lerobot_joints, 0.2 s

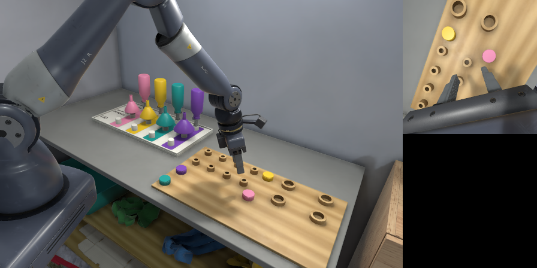R joints 52 53 83 -11 30 -148, 378 -437 853, 7 -25 -97, -96 -28 0, 49. Torso joints 535. Base. Camera -334 -432 1326, 87 14 -47, 18 -98 4
{"j1.pos": 51.6, "j2.pos": 53.3, "j3.pos": 82.9, "j4.pos": -11.3, "j5.pos": 30.3, "j6.pos": -148.4, "grip.pos": 45, "t1.pos": 534.9, "forward.pos": 0.0, "left.pos": 0.0, "turn_left.pos": 0.0}

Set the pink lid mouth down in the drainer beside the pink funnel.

{"j1.pos": 56.4, "j2.pos": 55.6, "j3.pos": 81.0, "j4.pos": -12.4, "j5.pos": 30.1, "j6.pos": -147.4, "grip.pos": 45, "t1.pos": 534.9, "forward.pos": 0.0, "left.pos": 0.0, "turn_left.pos": 0.0}
